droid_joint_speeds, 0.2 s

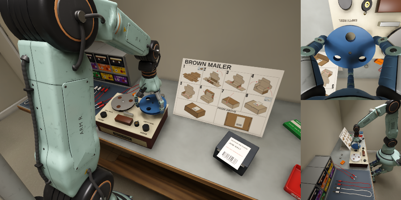R joints 4 5 113 0 53 -60, 388 -31 972, -1 -1 -100, 58 82 -1, 119, tips 0 -70 147, 57 32 147, -59 33 146. Torso joints 210. Base. Camera -108 -242 1454, 69 31 -65, 33 -94 -8

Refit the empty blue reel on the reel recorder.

[-0.29, 0.08, 0.01, -0.06, -0.10, 0.32, 0.27, 0.000, 0.000, 0.000, 0.000, 0.000, 0.000, 0.000, 0.000, 0.000, 0.000, 0.000, 0.000, 0.00]
